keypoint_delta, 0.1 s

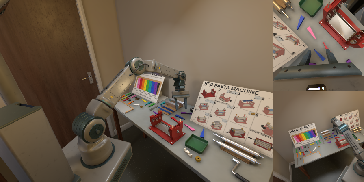R 260 485 771, -3 95 -32, -100 -1 6, 52. Base. Camera 1371, -5 38 92, 99 13 0

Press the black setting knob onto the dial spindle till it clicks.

R512503523529496523538497465 B500500500
